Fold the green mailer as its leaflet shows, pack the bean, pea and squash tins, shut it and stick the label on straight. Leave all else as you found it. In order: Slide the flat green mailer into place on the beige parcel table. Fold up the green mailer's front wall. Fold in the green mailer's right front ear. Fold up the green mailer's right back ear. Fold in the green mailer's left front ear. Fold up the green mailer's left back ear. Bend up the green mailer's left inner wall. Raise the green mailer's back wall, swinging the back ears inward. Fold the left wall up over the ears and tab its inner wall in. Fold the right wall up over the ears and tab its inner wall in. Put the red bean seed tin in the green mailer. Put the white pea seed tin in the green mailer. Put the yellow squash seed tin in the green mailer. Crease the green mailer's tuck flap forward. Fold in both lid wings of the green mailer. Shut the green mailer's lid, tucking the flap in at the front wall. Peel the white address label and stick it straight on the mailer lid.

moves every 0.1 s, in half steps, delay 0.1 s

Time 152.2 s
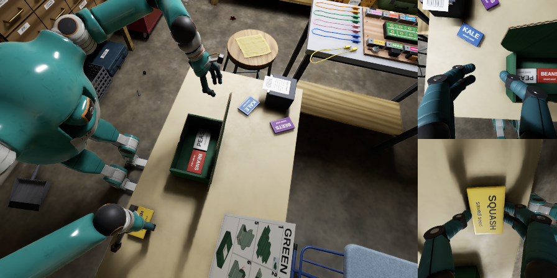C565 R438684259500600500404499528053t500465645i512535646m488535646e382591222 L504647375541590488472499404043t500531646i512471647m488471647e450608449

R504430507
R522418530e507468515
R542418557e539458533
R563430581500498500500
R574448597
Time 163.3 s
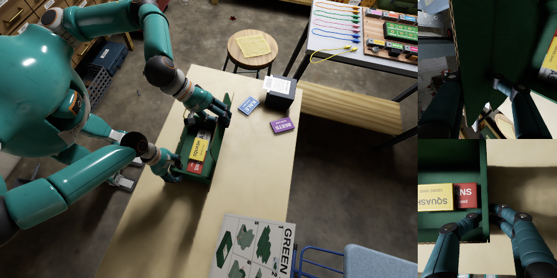C565 R471677301541591490476500403003t500488644i512508645m488508646e403591255 L510630327575563481439578515000t500505644i512491646m488492647e448600411

L506518501484498442500e508546531
L506514501487498454500
L506512501492500469500
L507510503493500477500t500470479i500526484m500530483
L507510503494498479500
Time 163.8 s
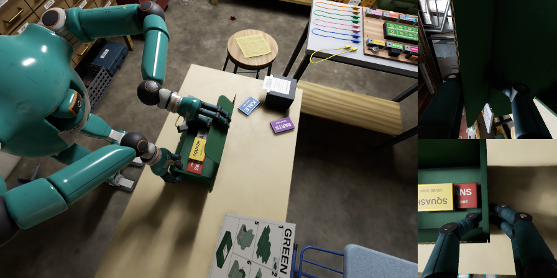C565 R471677301541591490476500403003t500488644i512508645m488508646e403591255 L510632327592529476471596506000t500505644i512491646m488491647e450609416

L505512497494498479500e498486492
L505514497496500480500e490434471
Re500500500 L504514499496500480500e478398451
L504516499494500481500e468396431
L509516502494498481500t500471481e461412416
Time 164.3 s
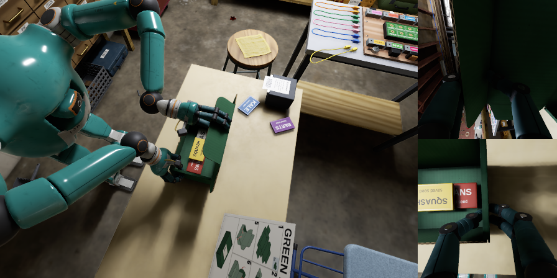C565 R471677301541591490476500403003t500488644i512508645m488508646e403591255 L511633327596510475490600501000t500504644i512491646m488491647e446592407

L509514502497498482500e460438410
L509514504497498482500e463462414
L509514504494498479500e470488418
L511516506493498475500e474510418
L511516504493498475500e480524429
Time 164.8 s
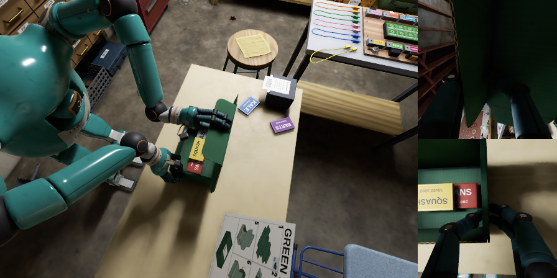C565 R471677301541591490476500403003t500488644i512508645m488508646e403591255 L512634326596489475510599496000t500504644i512490647m488491647e436583385

L507512505t500473482i500528483m500532481e491518463
L505508505499498496500e498508488
hold
hold
R500496498t500520490i500484493m500484493 L499502506504498511500t500483491i500518491m500520490
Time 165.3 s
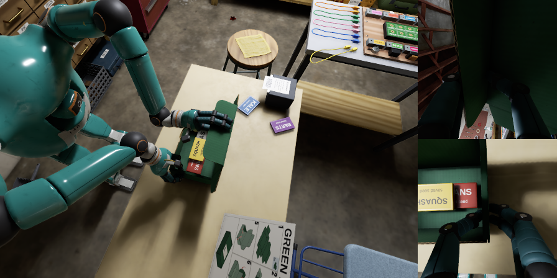C565 R471677301541591490476500403003t500488644i512508645m488508646e403591255 L512634326595483476517598495000t500504644i512490647m488491647e435584380

R497490496t500504499i500497499m500497499e494488499 L493494505507498525500t500497499i500503499m500504499e495456536
R497470496500502500500t500499500i500501500m500501500e489478498 L483484505512498542500t500501500i500499500m500499500e499442569
R499450496500500500500t500498500i500503500m500503500e482472493 L476474505517500554500t500502500i500498500m500498500e500440592
R500432488498484498500t500498499i500504500m500504500e470470481 L474466503518500560500t500503499i500498499m500498499e497446596
R502428477495468497500t500495499i500508500m500509500e457474468 L472464503516500560500t500507500i500495499m500495499e494460583
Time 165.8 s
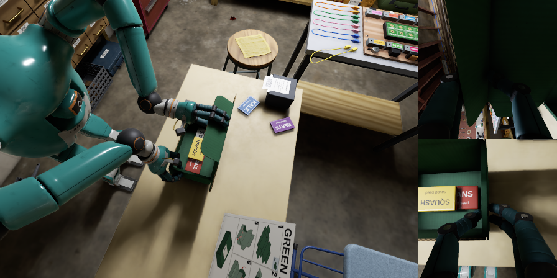C565 R470667300542591491480500402010t500484645i512511646m488511646e399586253 L508631328594524477477597506003t500507644i512487647m488487648e434571398

R503436463493448497500t500486500i500516500m500517500e448486453 L475464509512502553500t500518500i500487499m500487499e493472569
R505450452492432500500t500489501e444500446 L479472518511502547500t500523500i500485500m500485499e499488559
R508454447491426498500i500511501e447508449 L486472531509500537500t500516500i500490500e503500558
R506456450491426498500t500497500 L489476545508500531500t500507501m500494500e505504558
R506456450491424498500e466532460 L496482560507500525500m500498500e500502561
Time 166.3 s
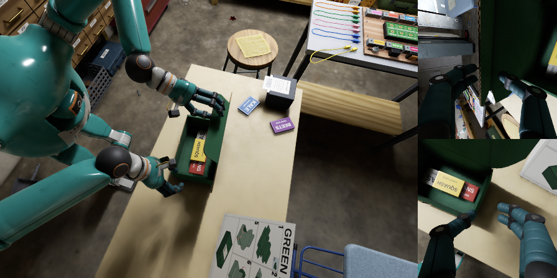C565 R472653288543590511537493407038t500472646i512527647m488527646e385585241 L502624334577561480441580515039t500529645i512473646m488473647e434568414

R508452449489422498500i500501500e479548463 L510484582506500519500i500499500
R507456444487420498500e495560473 L522496600505500517500
R509450443489416496500e510548488 L528494611503502518500
R514452446489418498500e524528508 L530500610502502522500
R539450458491438498500 L535504587495506536500
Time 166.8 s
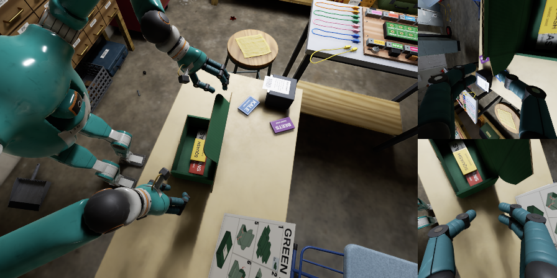C565 R474639274529591530589486457039t500471645i512528647m488527646e385596236 L507621360565574481428567518039t500529646i512472646m488472647e432569436

R563460469493458497500 L541516561490512551500
R571476488498478498500 L542518537486514554500
R568494503 L535518522485514550500
R559502511498500498500 L527516513486512544500
R541506512 L524522506489510535500
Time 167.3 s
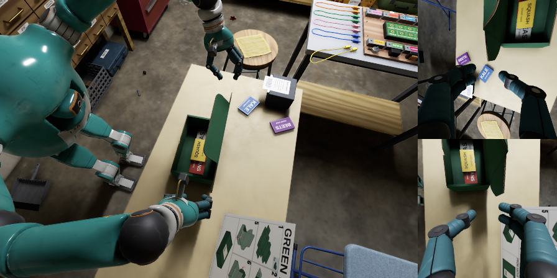C565 R490634272523591534596485476039t500471645i512528647m488528646e404597253 L515626370524591466408532521039t500529646i512472646m488472647e440582432

R522510510 L522528498491508528500
R514512509 L521532494492506524500
R509510506 L516532489495504517500
R505506503 L509532484
L504520487
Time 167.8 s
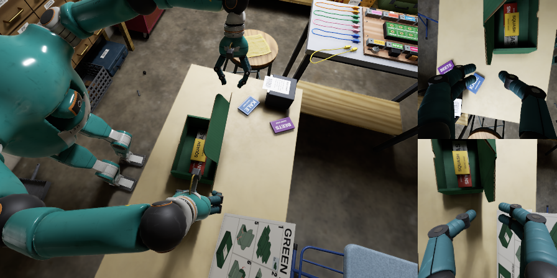C565 R494636274524591533596484476039t500471645i512528647m488528646e407598257 L519633368504592460404516525039t500529646i512472646m488472647e446592417

L501508496
hold
hold
R506510509500498502500t500504500i500495500m500496500 L498510492t500495500i500505500m500505500
R512522520 L494522481500498500500
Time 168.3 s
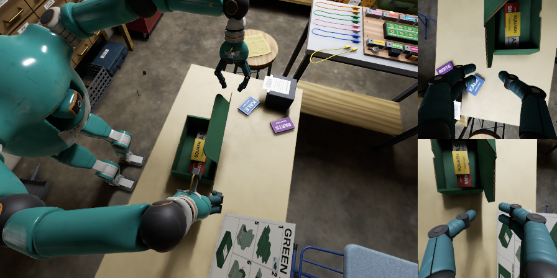C565 R494637274524591533596484476039t500471645i512528647m488527646e407599257 L519635367505592460404516524039t500529646i512472646m488472647e447594415

R518534531500496502500t500504500i500495500 L492536471500496502500t500495500m500505500
R523538534500494502500t500504500i500495500m500496500 L491540467500494502500t500495500i500505500m500505500
R520534531t500504500i500495500m500496500 L490538469500496502500t500495500i500505500m500505500
R515526524500496502500t500504500i500495500 L491528477498496502500t500495500i500505500m500505500
R509514513t500504501i500495500m500496501 L495514487t500495500i500505500m500505500
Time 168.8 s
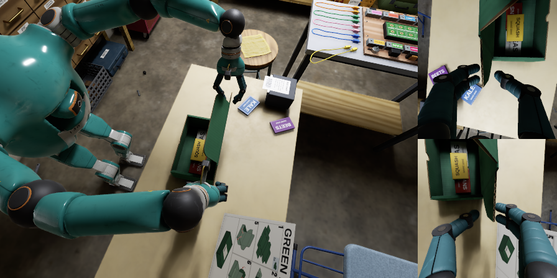C565 R499646283520592535597486480025t500478645i512519647m488521646e413603267 L517645359505592461403514521022t500520646i512481646m488481647e447596416

Rt500504501i500495500m500496501 Lt500495500i500505500m500505500
Rt500505500i500495500m500496500 Lt500495500i500505500m500505500
Rt500506500i500495500m500494500 Lt500495500i500505500m500505500
Rt500506500i500495500m500494500 Lt500495500i500505500m500505500
Rt500506500i500495500m500495500 Lt500495500i500505500m500505500
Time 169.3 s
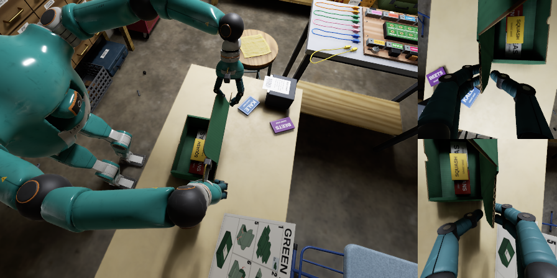C565 R500646283520592535597487480011t500486646i512512647m488514647e414604268 L517645359505592460403514520007t500512646i512487647m488488647e447597416

Rt500506500i500494500m500494500 Lt500495500i500505500m500505500
Rt500506500i500494500m500494500 Lt500495500i500505500m500506500
Rt500506500i500499500m500494500 Lt500498500i500505500m500506500
R498500500500502500500t500501499m500494499 L498500500500498498500t500491496i500507497m500506497
R493502504502512498500t500510495i500490496m500494497 L492502502500488498500t500482490i500513493m500513493
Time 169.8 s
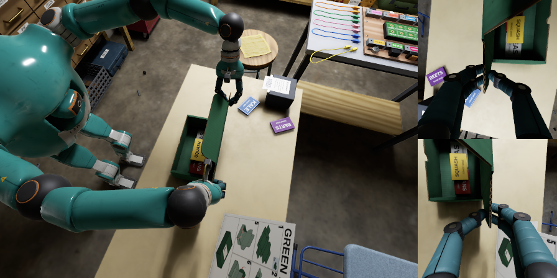C565 R499646283520592535597487480000t500491647i512510648m488508647e414604267 L516645359506592460403515520000t500509646i512492647m488493647e447596417

R485502505503524495500t500518490i500482492m500487493 L484502501495476497500t500475484i500518489m500518489
R475502509505538495500t500525485i500478489m500482490 L474502501493462495500t500477485i500518490m500518490e481466571
R470502512507546493500i500480489 L468502502491454496500t500477486i500518491m500519490e475458568
R467502517509550494500i500481490m500481490e443478436 L464502501489450498500m500520490e472454554
R469502520511554496500 L465504497490446500500
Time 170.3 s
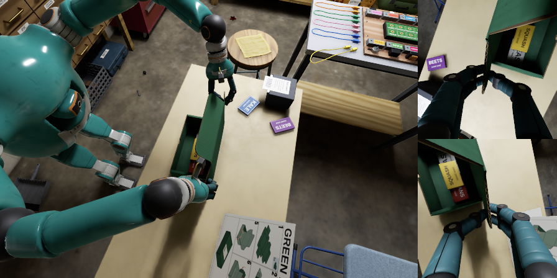C565 R494647285536589528583483447000t500493645i512506646m488508646e400601248 L510646359523589460403518485000t500506644i512493646m488492646e442587433

R476504523512556500500 L468504492491444504500
R480504524513556504500 L471504487489442508500
R485504527513556504500 L475504485489442508500
R487504529511556504500 L478506482491442508500e484456469
R491504528511558502500 L480506480491442506500e489466465
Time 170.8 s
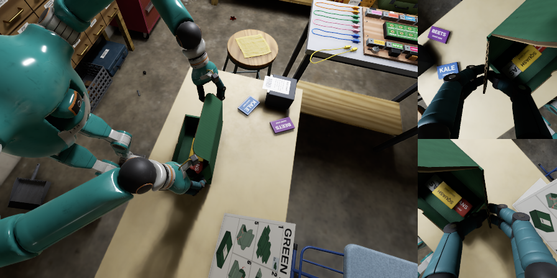C565 R488647290546587515546491411000t500493645i512506646m488508646e395595245 L504646357538587468423510437000t500506644i512493646m488492646e437576432

R494504530510558500500 L481506477493442504500e499488472
R496506531510558500500e515476526 L483506477492444502500e502492467
R498506531510558498500 L485506474490444502500e505496462
R500506529509556496500 L489506474490442500500e506496456
R500506529509556494500 L489508474489442496500
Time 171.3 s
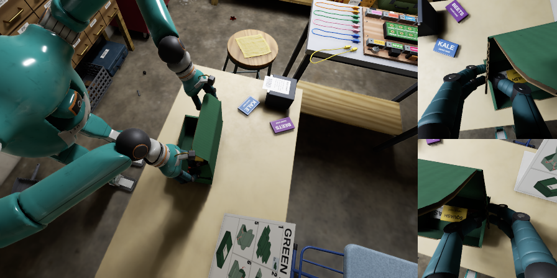C565 R486648296551586496494499400000t500493645i512506646m488508646e399589251 L499647352549586484466502406000t500506644i512492646m488493646e437573424

R497510527507552486500 L485512474487448488500e501494455
R491518526504546479500 L480518480486454480500e503502465
R482528522500534467500 L475528489486468470500e508512480
R474538515495520456500 L471536496486482458500e514524489
R471544510490506449500 L469544500488494449500
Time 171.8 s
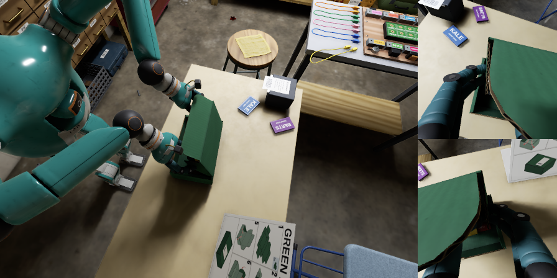C565 R482653302566572478461509408000t500493645i512506646m488508646e402589255 L493651349570571494499492400000t500506644i512492646m488493646e438574417

R474548505488500449500 L474548503490502449500
R480544504487496456500 L480544502491506455500
R486536503487494466500 L484536501495506464500
R493520504492494479500 L492522500497504476500
R498508502496498491500 L500510498
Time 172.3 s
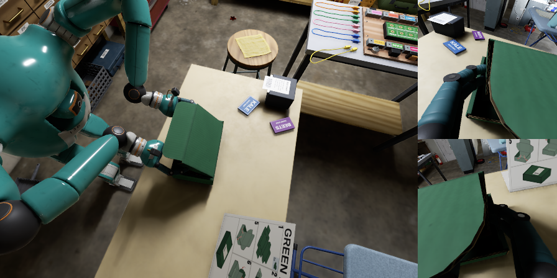C565 R477661302587543476468513406000t500493645i512507646m488507646e405600254 L488660351590542488493487401000t500506644i512492646m488493646e443584411

L502504498502502498500
hold
hold
R502500500496494501500t500521488i500482491m500483491
R501500496492490502500t500510496i500492497m500492497
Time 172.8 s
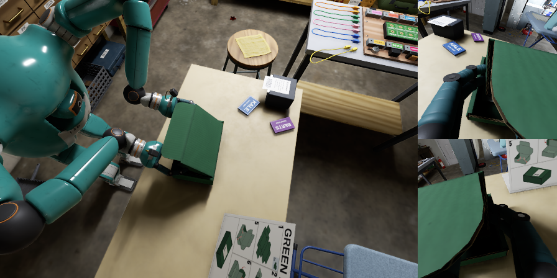C565 R477662302588542476469512406000t500493645i512507646m488507646e405601254 L488660351590541487492487401000t500506644i512492646m488493646e443584411

R499500494488488502500t500499500i500500501m500501500
R499500494488488502500t500498500i500502500m500502500
R501500494490488502500t500497499i500503499m500503499
R497500495492490502500t500497499i500503499m500503499
R487496498493492504500t500491500i500510499m500510500
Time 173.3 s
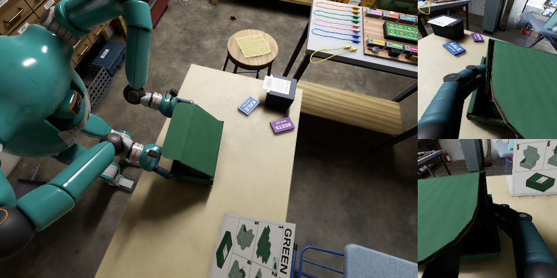C565 R476662301589541482479503402004t500490645i512511647m488512646e402599250 L488660351590541487492487401000t500506644i512493646m488493646e443584411

R472492503495494507500t500489500i500513499m500513500e489480496
R456486507496494509500t500491501i500511500m500512500e485470495
R449484508496492511500i500505500m500504500
R452488503496494511500
R462490495498496509500t500499500m500498500
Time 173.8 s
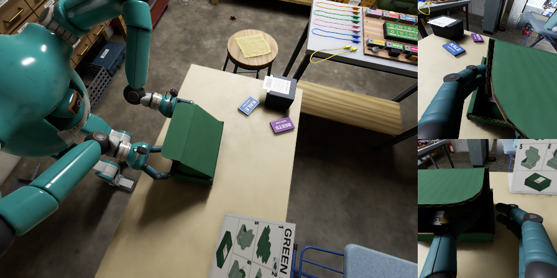C565 R465659302587547486485497401027t500479646i512522646m488523646e398593248 L488660350590541487492488401000t500506645i512493646m488493646e443584410

R479494488t500499500i500499501
R491498477
R492502459
R488502441e446498456
R486500431e435500452
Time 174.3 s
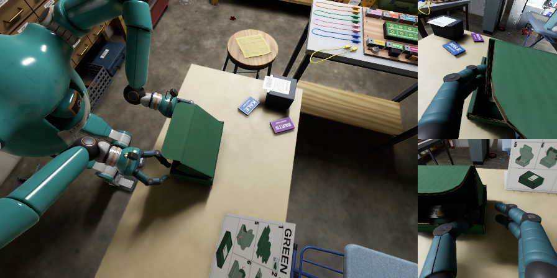C565 R461658294586549486486497401026t500478646i512521647m488522646e389592240 L488660350590541487492488401000t500506644i512493646m488493646e443584411

R487500435e437500457
R494500458
R497502484
hold
hold
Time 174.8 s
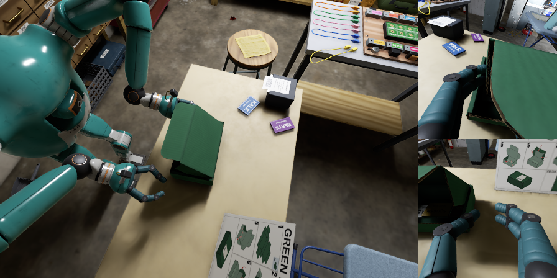C565 R459658285586549486486497401026t500478646i512521647m488522646e380592234 L488660350590541487492488401000t500506645i512493646m488493646e443584411

R504486501507506505500t500496500i500504500m500504501
R510470500517516513500t500487500i500512500m500512501
R514446499531528520500t500487500i500513500
R516430499542538528500m500509500
R520420500549546533500
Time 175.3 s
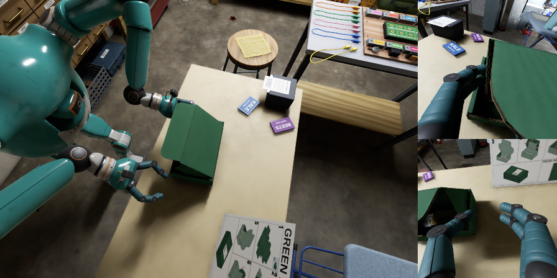C565 R461648284575564482467513407050t500466646i512533647m488532647e378584236 L488660350590541488492488401000t500506645i512493646m488493646e443584410

R520416500554548534500e499452527
R523424514554552534500e518456537
R529436533552558535500
R537460564547566533500
R544482589540572529500
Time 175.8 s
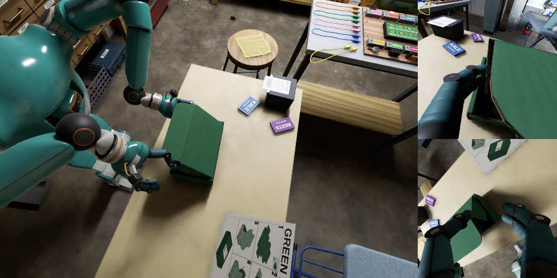C565 R468630291543590488420532449053t500464646i512535647m488534647e386574249 L488660350590541488492488401000t500506645i512493646m488493646e443584410

R549500604534574528500
R552504608532576528500e590504625
R543512595529566523500
R531520575522552516500
R515532544514532509500
